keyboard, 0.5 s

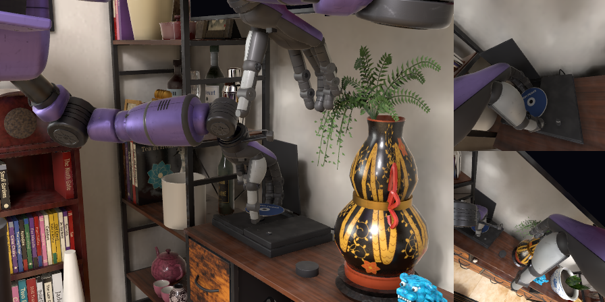R 117 147 1176, 0 100 0, 84 0 54, 168, tips 26 -18 216, 37 182 218, 7 183 219, -22 184 213, -49 181 180. L 108 503 1522, 10 99 -4, -45 1 -89, 115, tips 26 -9 218, 42 -150 219, 11 -150 219, -17 -71 109, -37 -70 99. Camera 594, 0 21 98, 100 1 0

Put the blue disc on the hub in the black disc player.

L> a19 f2 w67 q10 x3 thumb 1 0 0
